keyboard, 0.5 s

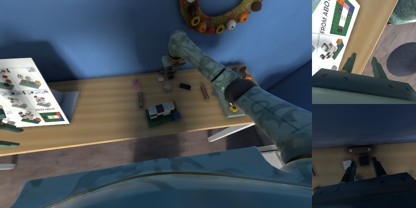R 87 481 472, -1 97 24, 96 -6 27, 46. L -540 442 91, 1 100 1, 28 1 -96, 46. Base. Camera 532, 0 88 47, 100 0 0

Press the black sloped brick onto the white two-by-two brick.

R> a1 f17 w1 k10 e1 l8
